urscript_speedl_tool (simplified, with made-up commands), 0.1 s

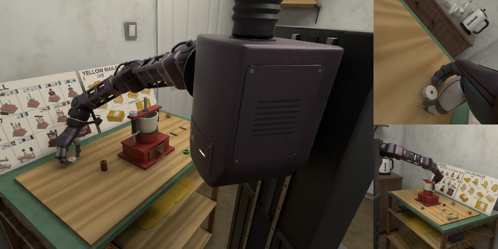R -405 490 693, 0 100 -1, -40 -1 -92, 39, tips 13 13 104, 20 65 105, 5 65 105, -8 33 55, -18 33 50. Base. Camera 523, 2 43 90, 100 -5 0

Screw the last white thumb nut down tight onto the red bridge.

speedl(in_tool([0.001, 0.001, 0.011, 0.00, 0.00, 0.00]), a=5)
rq_move(155)
set_thumb([0.000, 0.012, 0.000])
set_index([0.000, -0.016, 0.000])
set_middle([0.000, -0.017, 0.000])
set_ring([0.000, 0.000, 0.000])
set_little([0.000, 0.000, 0.000])
set_base([0.000, 0.000, 0.00])
